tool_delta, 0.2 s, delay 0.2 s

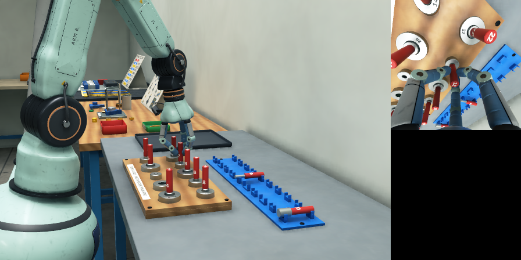R -38 321 1249, 14 99 3, 95 -14 27, 10, tips 0 -19 145, 9 4 145, -9 4 145. Base. Camera 380, 0 20 98, 100 0 0

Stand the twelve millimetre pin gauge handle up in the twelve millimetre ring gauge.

R500501491500500500510t500496500i504502500m496502500 B500500500
